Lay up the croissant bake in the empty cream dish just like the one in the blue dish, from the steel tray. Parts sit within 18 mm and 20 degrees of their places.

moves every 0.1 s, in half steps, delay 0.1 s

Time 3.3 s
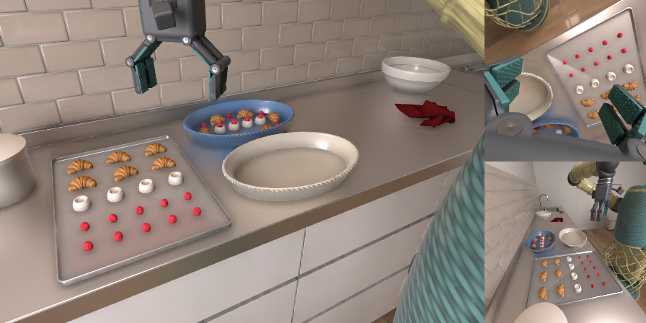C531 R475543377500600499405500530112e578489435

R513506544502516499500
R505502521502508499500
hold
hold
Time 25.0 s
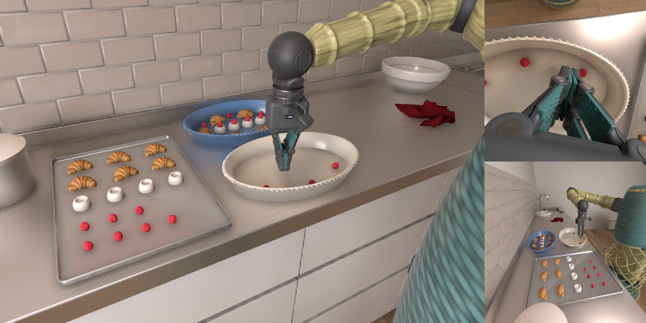C531 R520593404501600500400501494000e630518455

R406500458501540502500
R406500458501540502500
R407500457501538502500e396490485
R407500457501538502500
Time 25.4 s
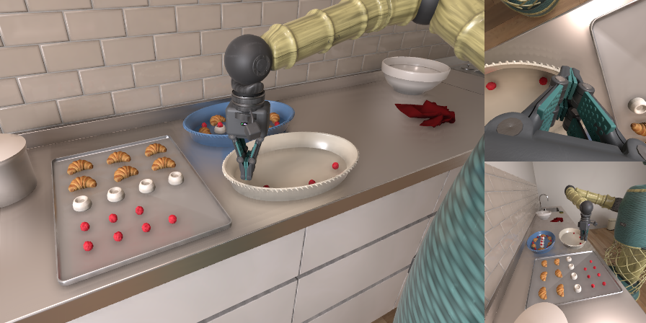C531 R500592395501600500403501524000e606514453

R406500458501538502500
R406500458501538502500
R406502458501538502526
R407504457501538502500
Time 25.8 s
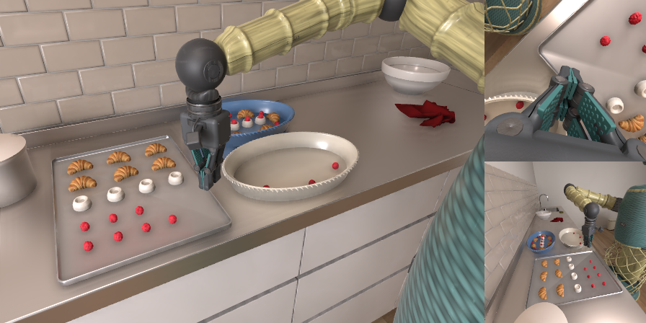C531 R480593386501600500413501550000e583511447

R407506457501538502500e409502463
R411512461501538502500
R416520463501536502500
R438528473501530504500
